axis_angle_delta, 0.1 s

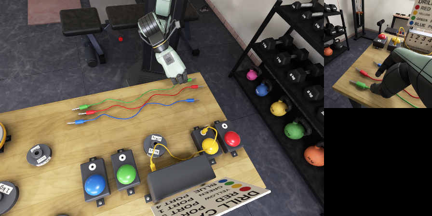R 475 133 61, -22 40 -89, 87 49 0, 11, tips 20 35 149, 21 78 150, 8 52 90, -13 49 79. Base. Camera 1031 34 679, -52 4 -85, -12 99 12

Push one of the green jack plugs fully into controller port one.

position: -1.3 1.4 -0.9; gripper: 1.1; thumb: 0.0 0.0 0.0; index: 0.0 -0.1 -0.1; middle: 0.0 0.0 0.0; ring: 0.0 0.0 -0.1
base: 0.0 0.0 0.0
